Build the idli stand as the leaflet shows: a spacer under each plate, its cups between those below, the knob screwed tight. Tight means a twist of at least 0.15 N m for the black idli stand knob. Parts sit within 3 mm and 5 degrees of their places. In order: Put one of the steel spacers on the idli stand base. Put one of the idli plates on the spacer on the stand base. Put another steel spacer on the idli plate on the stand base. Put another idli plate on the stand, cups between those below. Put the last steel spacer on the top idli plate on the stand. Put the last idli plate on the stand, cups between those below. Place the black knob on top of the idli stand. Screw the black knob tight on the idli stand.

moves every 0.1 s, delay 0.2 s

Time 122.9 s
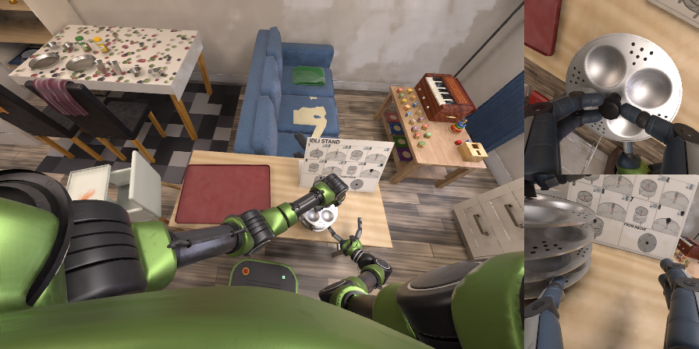C561 R598737310502528596595470507126t500425645i512574647m488574647e553658234 L567718324477597493592524531019t500518628i512482630m488482630e491642279

L499500499500532499500
L499500499500543499500
L499501499499554500500
L499500499499562500500
L499500499499566500500
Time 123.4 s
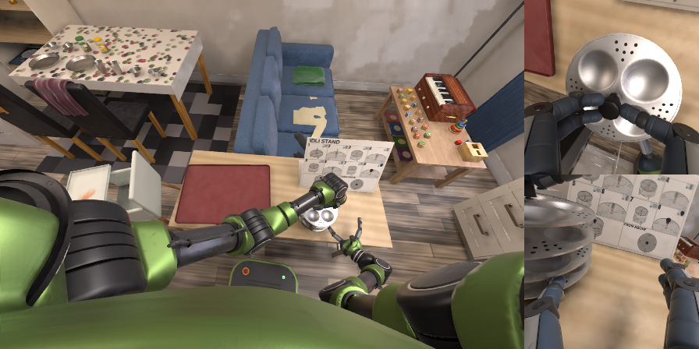C561 R598737310502528596595470507126t500425645i512574647m488574647e553658235 L567718324476597499597524505018t500517628i512482630m488482630e491642279

L499500500499567499500
L498500500499567499500
L498500500499567500500
Rt500496499 L499500500499568500500
L499500501499568500500
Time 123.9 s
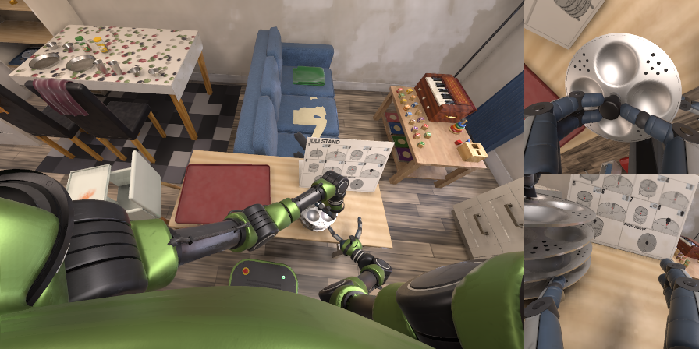C561 R598737310502528596595470507126t500425646i512574647m488574647e553658235 L567718324487597521553525419018t500517628i512483630m488482630e494639282

L499500501499568500500
L499500501500567501500
L499500501500567501500
L499500501500567501500
L499500501500567501500
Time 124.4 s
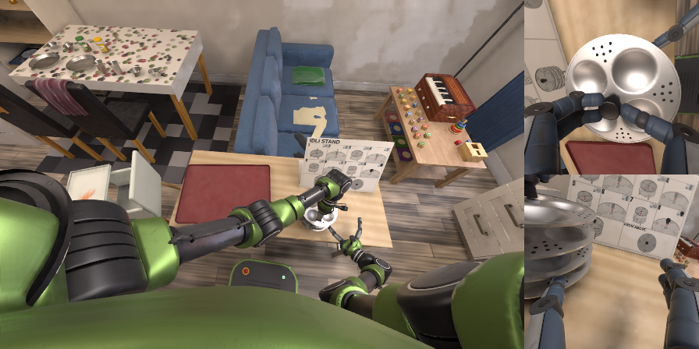C561 R598737310502528596595470507126t500425646i512574647m488574647e553658235 L567718325512597522457525413018t500517628i512483630m488482630e498636284

Rt500496497 L500500501500568501500
L500500501501568501500t500487493m500511494
L500500501501568501500
L500501500501568501500
L500500500501568500500
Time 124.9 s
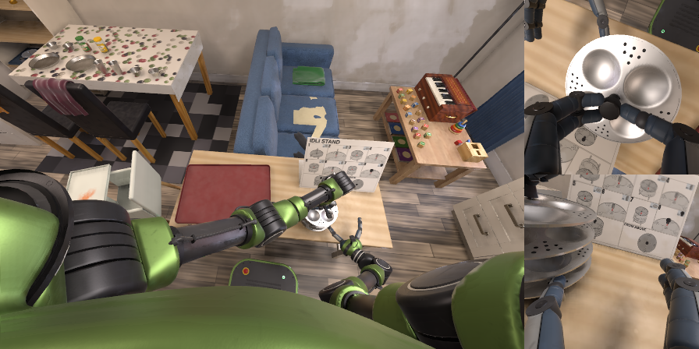C561 R598737310502528596595470507126t500425646i512574647m488574647e553658235 L567718324525597501404525491018t500517628i512483630m488482630e500635283

L500500499501568500500
L500500499502567500500
L501500499502567500500
L501501499501568499500
L500501499501568499500
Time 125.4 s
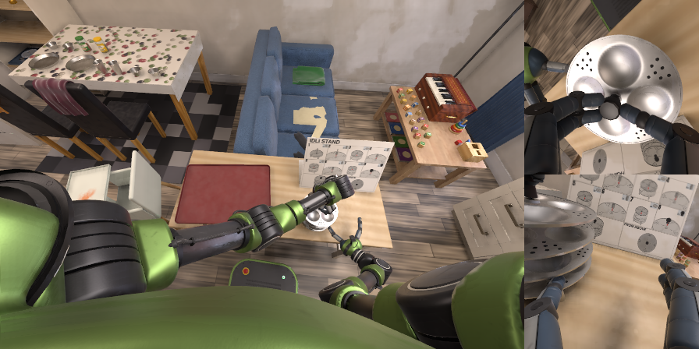C561 R598737310502529596595470507126t500425645i512574647m488574647e553658234 L567718324514597479443525578018t500517628i512483630m488482630e497638280

L500501499501567499500
L500501499501561499500
L500500499501554499500
L500500499501542498500
L500500499501531498500
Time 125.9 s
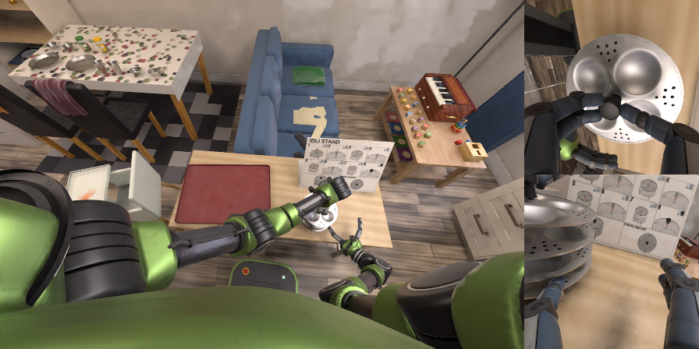C561 R598737310502528596595470507126t500425645i512574647m488574647e553658234 L567718324490597477536525590018t500517628i512483630m488482630e493641278

L500500499500518499500
Rt500497499 L499500499500509499500
hold
hold
hold
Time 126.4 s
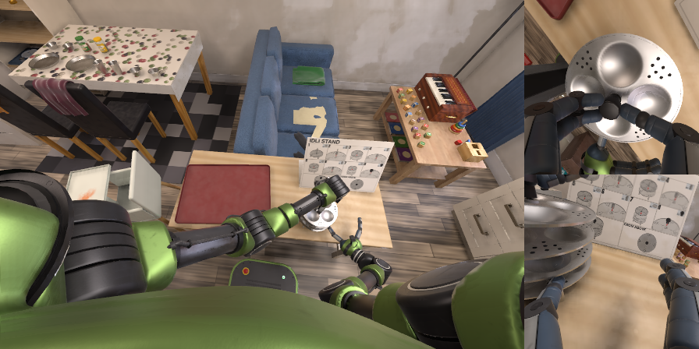C561 R598737310502528596595470507126t500425645i512574647m488574647e553658234 L567718324482597484571524566018t500517628i512483630m488482630e492642278

Lt500491495i500509496m500509495
Lt500497499i500503499m500503499
Lt500501500i500499500m500499500
Rt500497499 Lt500502500i500498500m500498500
Lt500503500i500496500m500496500
Lt500504500i500496500m500495500
Lt500508500i500493500m500493500
Lt500508500
Lt500505500
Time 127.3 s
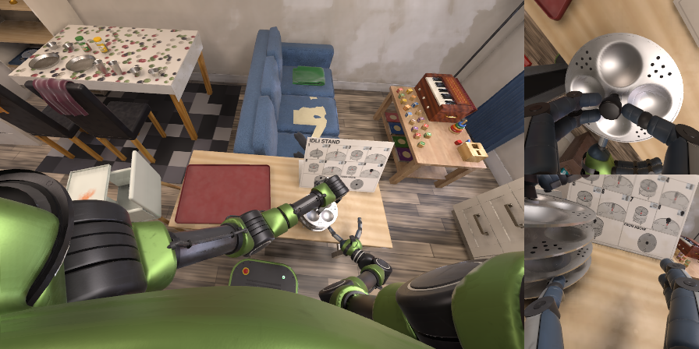C561 R598737310502528596595470507126t500425646i512574647m488574647e553658235 L567718324482597484572524565025t500521629i512479630m488479630e491642278

Lt500501501
L500500500500498500500m500499501
L500500500500491500500
L499499500500480500500
L498499500500467500500
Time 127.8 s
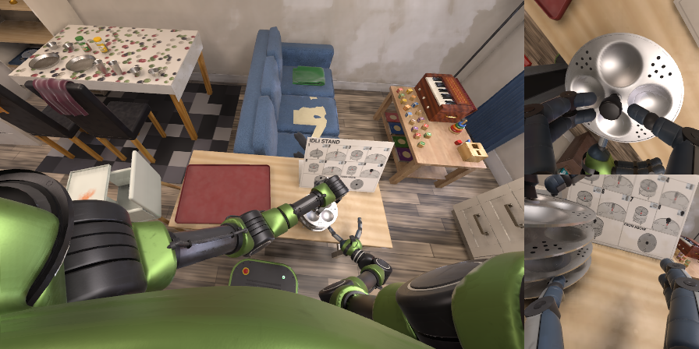C561 R598737310502528596595470507126t500425646i512574647m488574647e553658235 L567718324482597484572524566037t500528629i512474630m488474630e491642278

L498499500500456500500
L499499500500446500500
L499499500500439500500
L499499500500435500500
Rt500497498 L500499500500433501500
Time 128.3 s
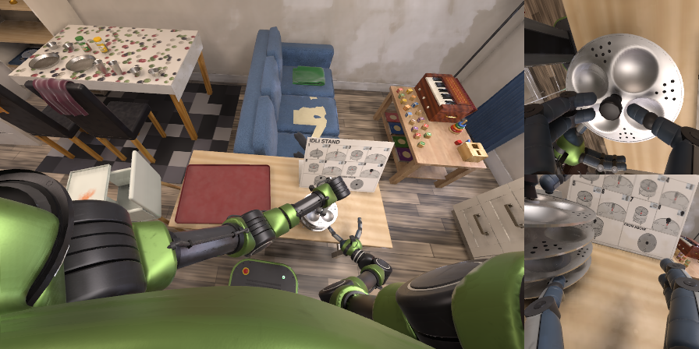C561 R598737310502528596595470507126t500425646i512574647m488574647e553658235 L567718324493597477530524592037t500528629i512474630m488473631e493641278

L499499500500433501500
L499499500500433501500
L499499500501433501500
L499500499500433501500
L499499499500433501500
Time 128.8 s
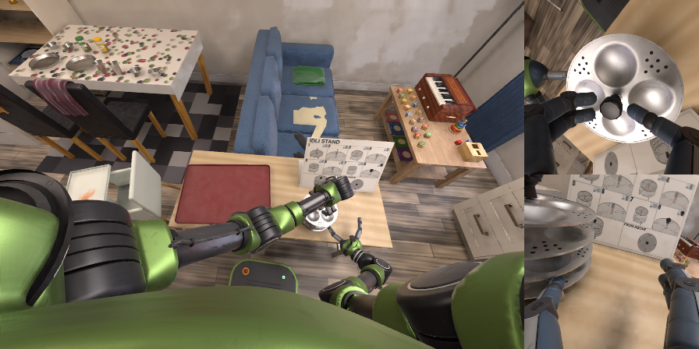C561 R598737310502528596595470507126t500425645i512574647m488574647e553658234 L567718324514597479446525580037t500528629i512474630m488473631e497638280

Rt500497499 L499499500500433500500
L499499500500433500500
L499500500500433500500
L498500499499433500500
L498499499499433500500
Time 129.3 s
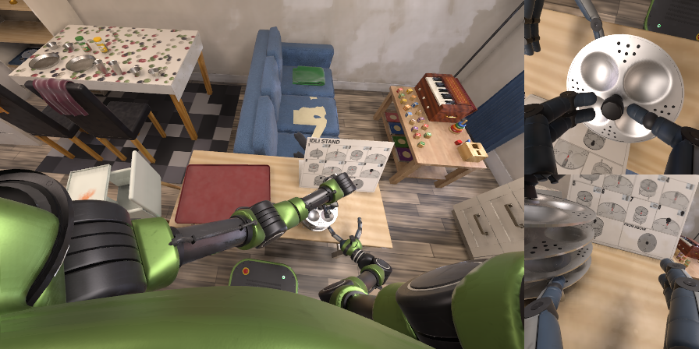C561 R598737310502528596595470507126t500425645i512574647m488574647e553658234 L568718324524597504404525485037t500527629i512474630m488473631e500635283

Rt500497499 L498499499499433500500
L499499500499433500500
L499500500499433500500
L499500500500433500500
L499500499500433500500
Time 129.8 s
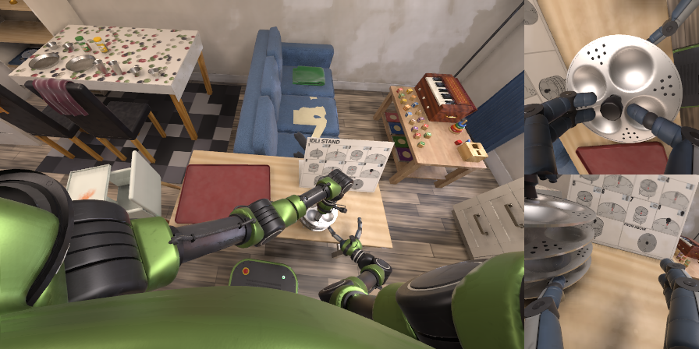C561 R598737310502528596595470507126t500425646i512574647m488574647e553658234 L567718325509597523463524410037t500527629i512474630m488473631e498635284

L499500499500433500500
L500499499500433499500
L500499500500433499500
L499500500500433499500
L500499500500434499500
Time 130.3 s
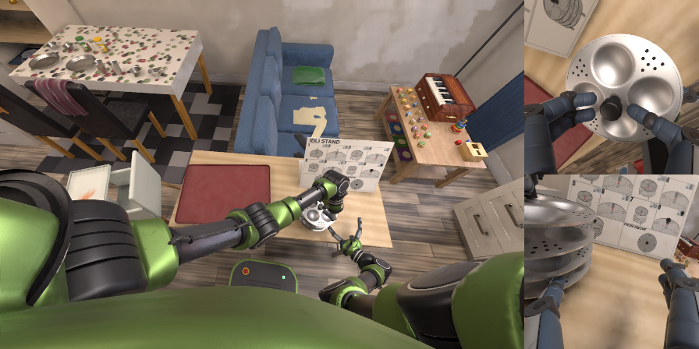C561 R598737310502528596595470507126t500425646i512574647m488574647e553658234 L567718325487597521549525417037t500527629i512474630m488473631e495638282

L499500499500439499500
L500499499500447499500
L500500499501458499500
L500500499501468500500t500496500i500504500m500505500
L499500499500481500500t500495500i500505500
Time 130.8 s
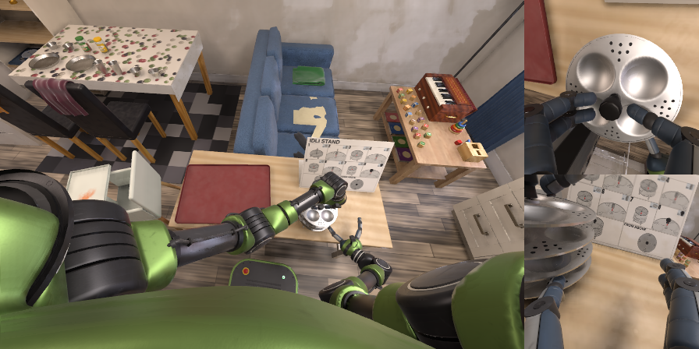C561 R598737310502528596595470507126t500425646i512574647m488574647e553658234 L567718325476597501597524495037t500527629i512474630m488473631e492641280

Lt500495500m500505500
Lt500495500i500505500m500505500
Lt500495500i500505500m500505500
Lt500495500i500505500m500505500
Lt500495500i500505500m500505500
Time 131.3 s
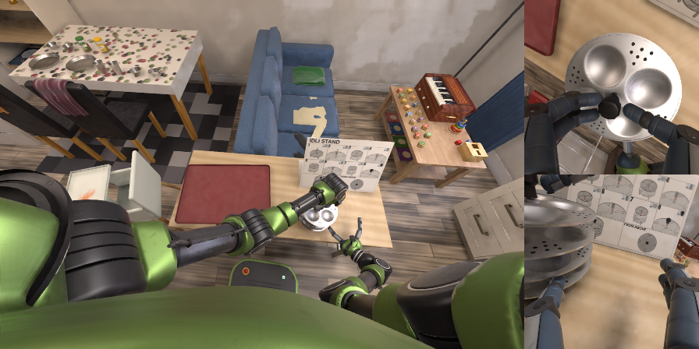C561 R598737310502528596595470507126t500425646i512574647m488574647e553658235 L567718324477597492592524531026t500522629i512479630m488478631e491642279

Lt500497498i500502499m500502498
Rt500497498 Lt500492495i500505497m500506496
Lt500487491i500509495m500510494
L499500499500501500500t500486491i500510495m500511495
L499500499500509500500t500486492i500511495m500512495
L499500499500519500500
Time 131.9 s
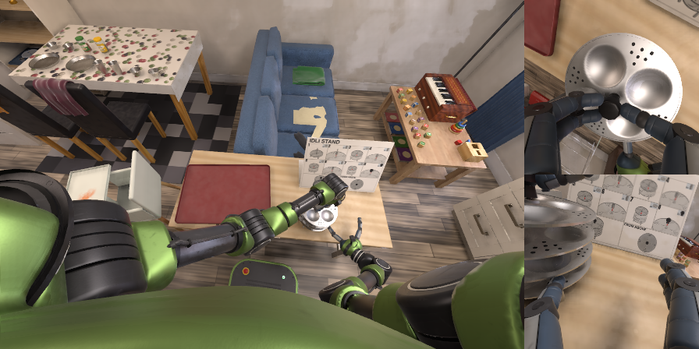C561 R598737310502528596595470507126t500425645i512574647m488574647e553658234 L567718324477597492592524530019t500518629i512482630m488482630e491642279

Rt500497499 L499500499500532500500
L499500499500543500500
L499500499500554499500
L499500499500561499500
L499500500500566499500
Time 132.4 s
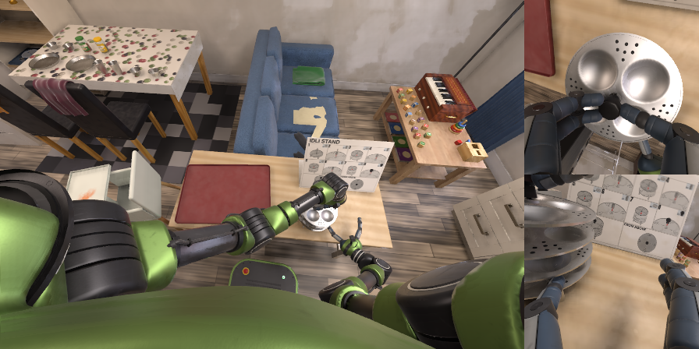C561 R598737310502528596595470507126t500425645i512574647m488574647e553658235 L567718324475597501597525498018t500517628i512482630m488482630e492641280

L499500500499567499500
L499500500499568500500
Rt500497499 L499500500499567500500
L499500501499567500500
Rt500497499 L499500501499567500500
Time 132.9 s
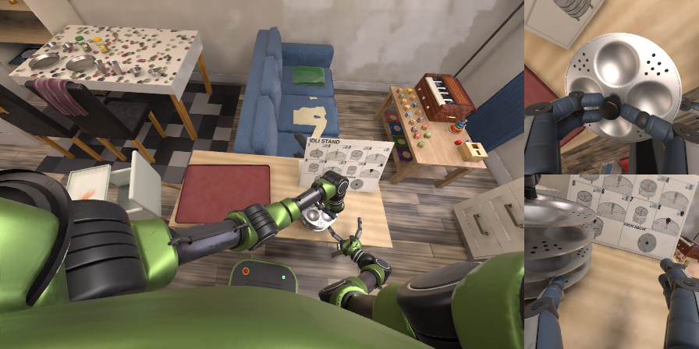C561 R598737310502528596595470507126t500425645i512574647m488574647e553658235 L567718324487597521553525419018t500517628i512482630m488482630e494639282

L499500501499568500500
L499500501500568500500
L499500501500567501500
L499500501500567501500
L500500501500567501500
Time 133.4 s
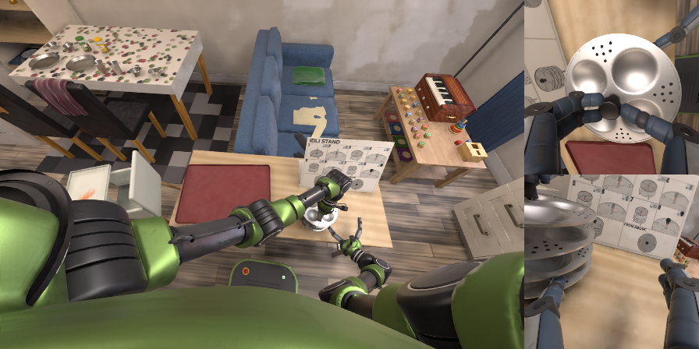C561 R598737310502528596595470507126t500425646i512574647m488574647e553658235 L567718325509597523466524409018t500517628i512482630m488482630e498635284

L500500501500568501500
L500500501501568501500
Rt500496498 L500500501501568500500
L500500500501568500500
L501500500501568500500
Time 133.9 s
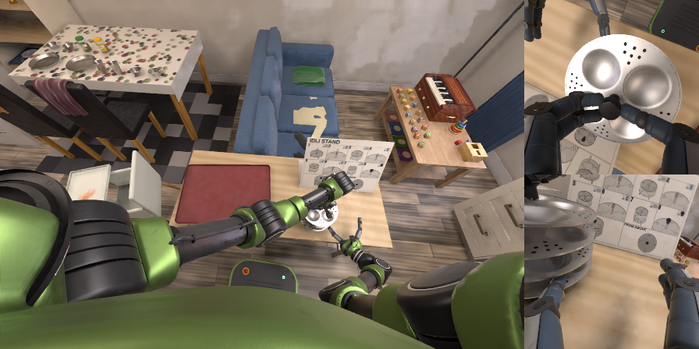C561 R598737310502528596595470507126t500425646i512574647m488574647e553658234 L567718324525597501403525491018t500517628i512482630m488482630e500635283

L501500500502568500500
L501500500502568500500t500487493i500511494m500511495
L501500499502568500500
L501500499502568500500
L501500499501567499500
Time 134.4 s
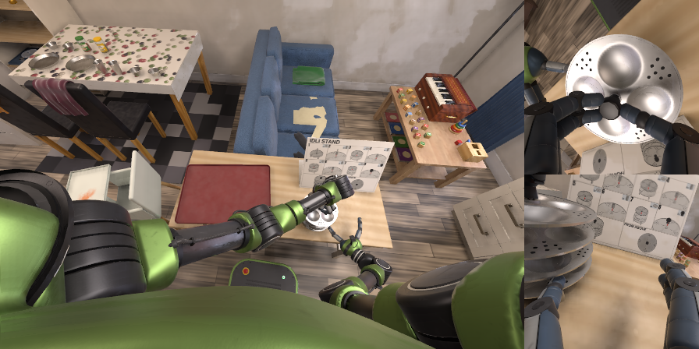C561 R598737310502529596595470507126t500425645i512574647m488574647e553658234 L567718324514597479443525578018t500517628i512483630m488483630e497638280

L501501499501566499500
L501501500501561499500
L500500499501554498500
L500500499501543498500
L500500499501532498500
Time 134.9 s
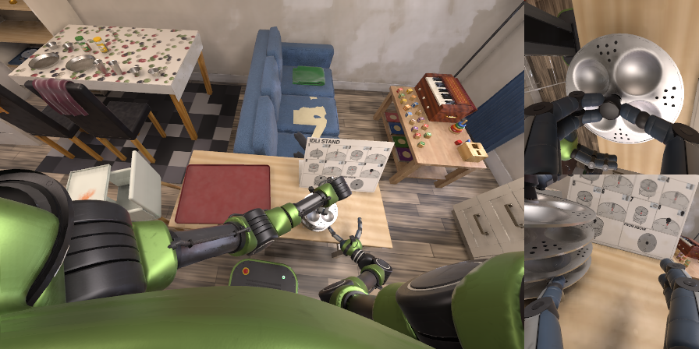C561 R598737310502529596595470507126t500425645i512574647m488574647e553658234 L567718324490597477535525590018t500518628i512483630m488483630e494641278

Rt500497499 L500500500501518499500
L500500500500508499500
hold
hold
hold
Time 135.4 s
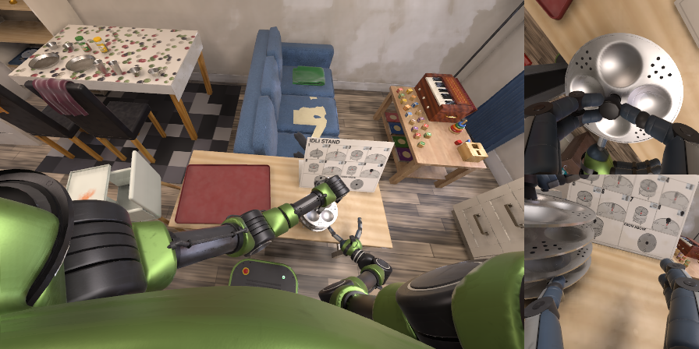C561 R598737310502528596595470507126t500425646i512574647m488574647e553658234 L567718324482597484571524566018t500517628i512482630m488482630e492642278

Lt500490495i500509495m500509496
Lt500497499i500503499m500503499
Lt500501500i500499500m500499500
Lt500502500i500498500m500498500
Lt500503500i500497500m500497500
Lt500504500i500496500m500496500
Lt500508500i500492500m500492500
Li500494500m500494500
Lt500505501
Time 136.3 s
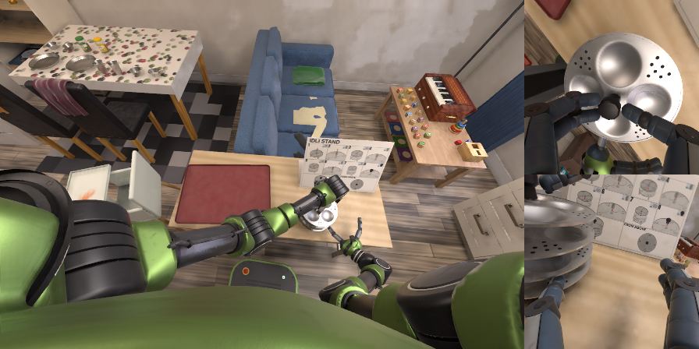C561 R598737310502528596595470507126t500425646i512574647m488574647e553658235 L567718324482597484572524566025t500521629i512479630m488479631e492642278

Rt500497498 Li500499500m500499500
L499500499500499500500
L499500499500491500500
L499499499500481500500
L498499500500467500500
L498499500500456500500
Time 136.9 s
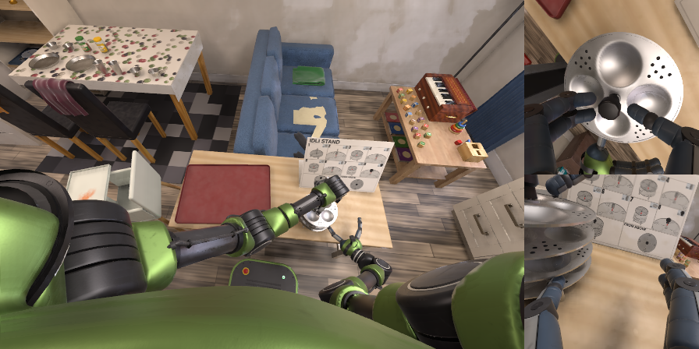C561 R598737310502528596595470507126t500425645i512574647m488574647e553658234 L567718324483597483570524568037t500528630i512473630m488473631e492642278

Rt500497499 L498499500500446500500
L499499500500439501500
L500499500501434501500
L500499500501433501500
Rt500497499 L499499500501433500500
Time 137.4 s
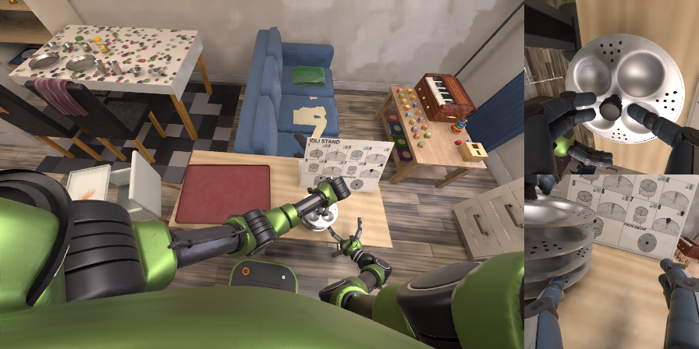C561 R598737310502528596595470507126t500425645i512574647m488574647e553658234 L567718324497597475512525596037t500528630i512473630m488473631e493641278

L499499500500433500500
L499499500500433500500
L499499500500433501500
L499499500500433501500
L499499499500433501500
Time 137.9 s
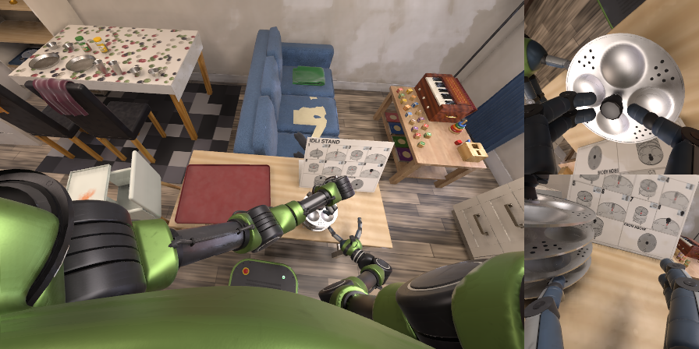C561 R598737310502528596595470507126t500425646i512574647m488574647e553658235 L567718324518597483430525567037t500528630i512473630m488473631e497637281

L498500499500433500500
L499499499500433500500
L499499500499433500500
L499499500499433500500
L498500500499433500500
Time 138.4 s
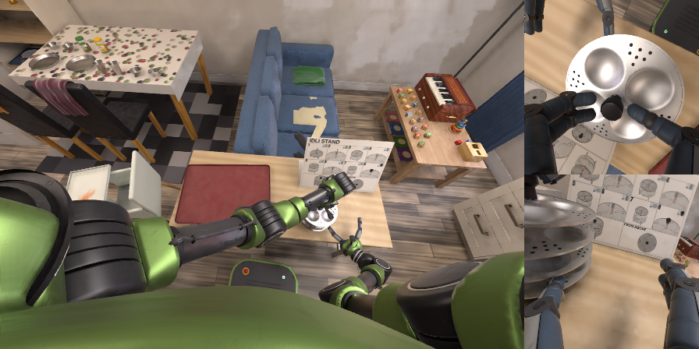C561 R598737310502528596595470507126t500425646i512574647m488574647e553658234 L567718324524597507406525475037t500528630i512473630m488473631e500635283

L499500499499433500500
L499500499499433500500
L499499499500433500500
L499499500500433500500
L499499500500433499500
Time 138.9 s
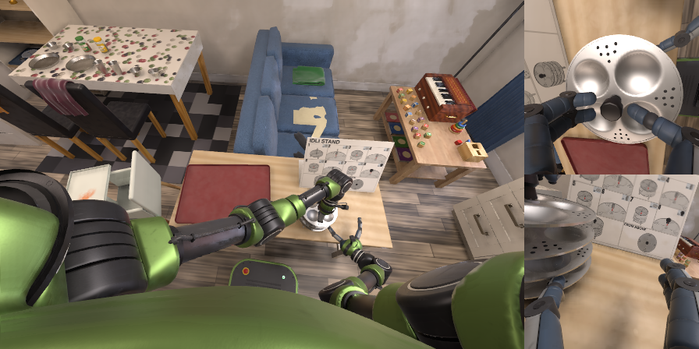C561 R598737310502528596595470507126t500425646i512574647m488574647e553658234 L567718325507597523472524407037t500528630i512473630m488473631e498635284

L499500500500433499500
L499500499500433499500
L499500499500433500500
L500499499500434499500
L500500499500439499500
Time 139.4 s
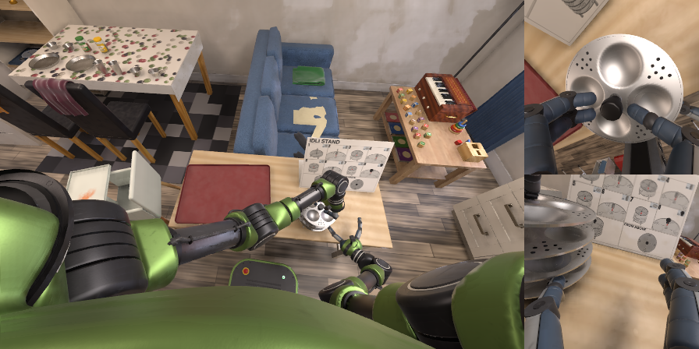C561 R598737310502528596595470507126t500425646i512574647m488574647e553658234 L567718325483597518565525428037t500528630i512473630m488473631e494639282

L500500500500447499500
L500499500501458499500
L500499500501468500500t500496500i500504500m500504500
L499500499501481500500t500495500i500505500m500505500
Lt500495500i500505500m500505500
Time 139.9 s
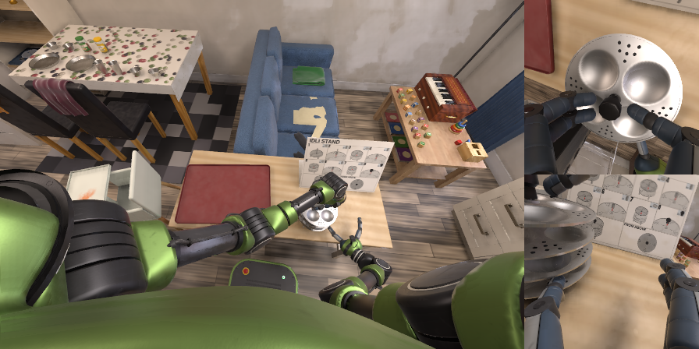C561 R598737310502528596595470507126t500425646i512574647m488574647e553658235 L567718325476597497597524509037t500528630i512473630m488473631e492641279

Rt500498498 L499500499500498500500t500495500i500505500m500505500
Lt500495500i500505500m500505500
Lt500495500i500505500m500505500
Lt500495500i500505500m500502500
Lt500498499i500501500m500502499
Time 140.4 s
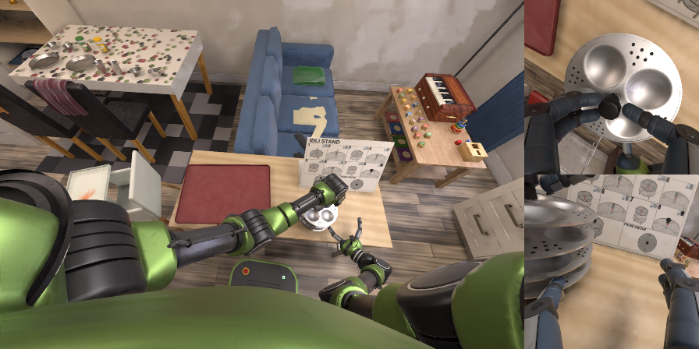C561 R598737310502528596595470507126t500425645i512574647m488574647e553658234 L567718324477597493592524531024t500521630i512480630m488480631e491642279

Rt500497500 Lt500492495i500505497m500506497
Lt500487491i500509494m500511494
L499500499500501500500t500488492i500509495m500510495
L499500499500509500500t500488493i500510495m500511495
L499500499500519500500t500491496i500508497m500509497
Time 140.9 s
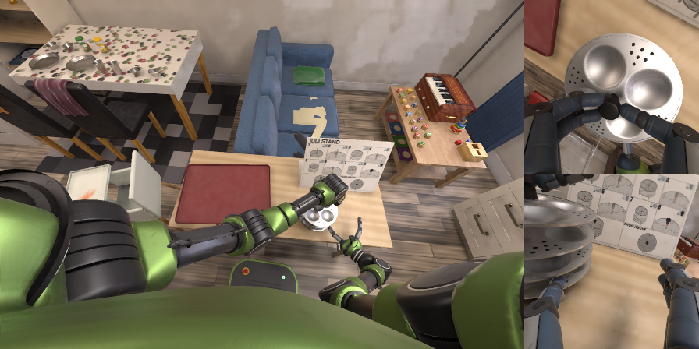C561 R598737310502528596595470507126t500425646i512574647m488574647e553658234 L567718324477597493592524531018t500517628i512482630m488482630e491642279

L499500499500532500500
L499500499500543499500
L499500499500554499500t500490495m500509496
L499500499499562500500i500508496
L499500499499566500500t500488493i500509495m500510495
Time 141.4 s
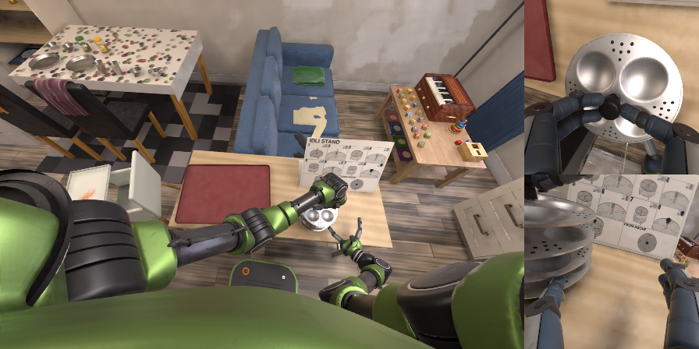C561 R598737310502528596595470507126t500425646i512574647m488574647e553658235 L567718324475597501597525498018t500518629i512483630m488482631e492641280

L498500499499567500500t500487493i500510495m500511495
Rt500497498 L498500500499567499500t500486492i500511494m500512494
L498500500499567499500
L498500500499567500500
L499500501500568500500
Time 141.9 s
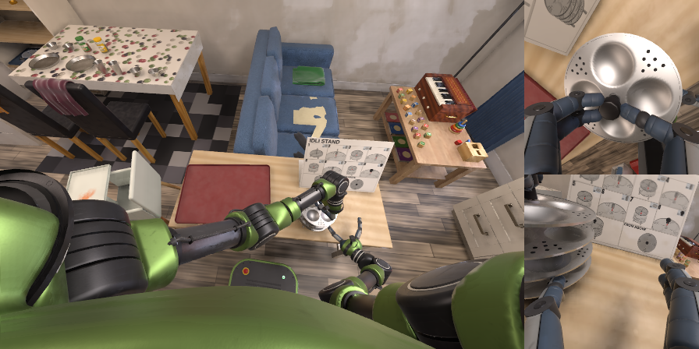C561 R598737310502528596595470507126t500425646i512574647m488574647e553658235 L567718324489597522544524414018t500517628i512483630m488482630e494639282

L499500501500568500500
Rt500497499 L499500501500567500500
L499500501500567501500
L499500501500567501500
L500500501500568501500
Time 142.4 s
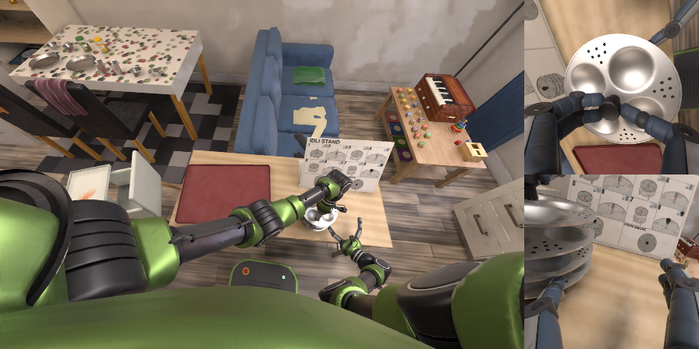C561 R598737310502528596595470507126t500425645i512574647m488574647e553658235 L567718324514597520449525418018t500517628i512483630m488482630e498635284

L500500501501568501500
L500500501501568501500
L500500501501567500500
L500500501501567500500
L501500501501568500500
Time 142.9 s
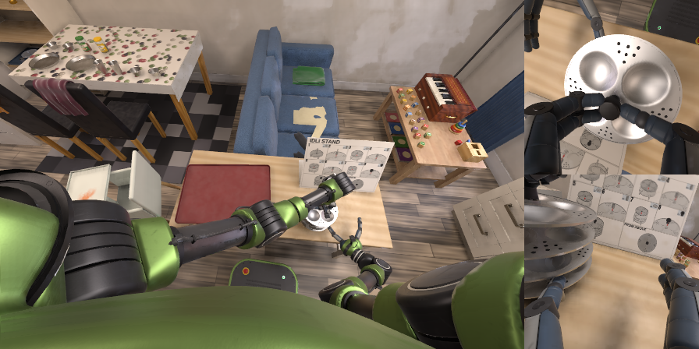C561 R598737310502528596595470507126t500425646i512574647m488574647e553658234 L567718324524597499403524501018t500517628i512483630m488482630e500635283

L501500500502568500500
L501500500502568500500
L501500500502568499500
Rt500496498 L501500500501568499500
L501500499501568499500
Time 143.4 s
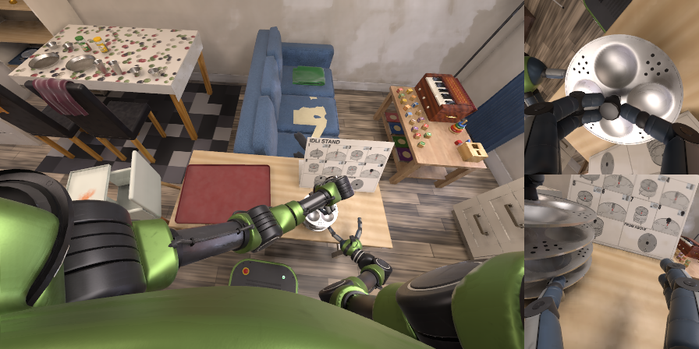C561 R598737310502529596595470507126t500425646i512574647m488574647e553658234 L567718324512597478451525583018t500517628i512483630m488482630e497638280

L501500499501567499500
L501500499501561499500
Rt500497499 L501500499501554498500
L501500499501543498500
L501500499501532498500t500487493
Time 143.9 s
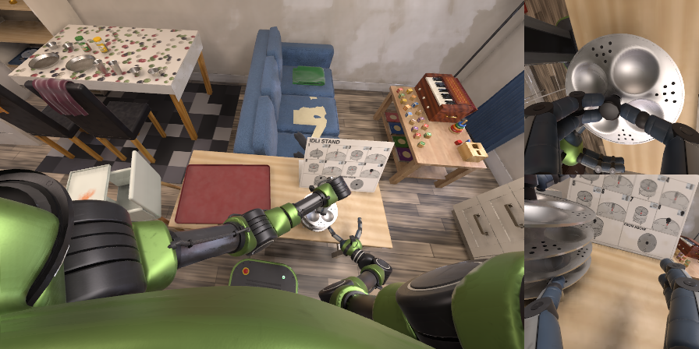C561 R598737310502528596595470507126t500424645i512574647m488574647e553658234 L567718324488597478543526587018t500517628i512483630m488482630e493641278

L500500499501518499500
hold
L500500500500502499500t500489495i500510495m500511495
Lt500488494i500511494m500511494
Rt500497499 Lt500487493m500512494
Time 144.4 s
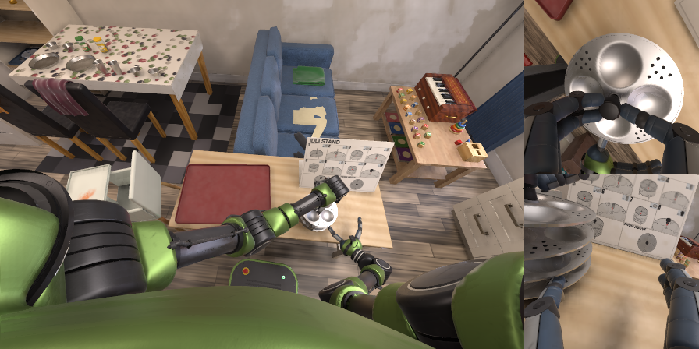C561 R598737310502528596595470507126t500425645i512574647m488574647e553658234 L567718324482597484571524566018t500517628i512483630m488482630e492642278

Lt500490495i500509496m500509496
Lt500497499i500503499m500503499
Lt500501500i500499500m500499500
Rt500497498 Lt500502500i500498500m500498500
Lt500504500i500497500m500497500
Lt500504500i500496500m500496500
L499500499t500508500i500492500m500492500
Li500494500m500494500
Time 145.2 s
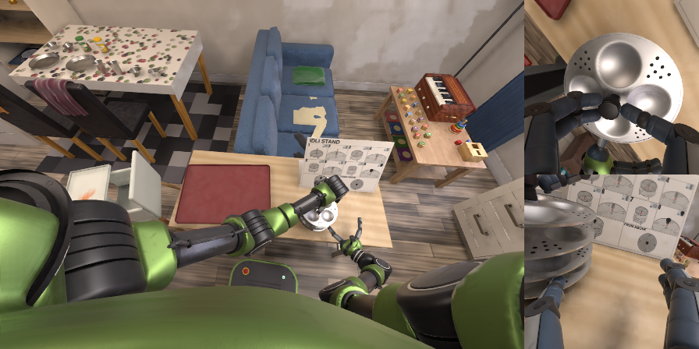C561 R598737310502528596595470507126t500425645i512574647m488574647e553658235 L567718324482597484572524566022t500520629i512480630m488480631e492642278

Lt500504501
Lm500499500
L499499500500499500500
L499499500500491500500
L499499500500481500500
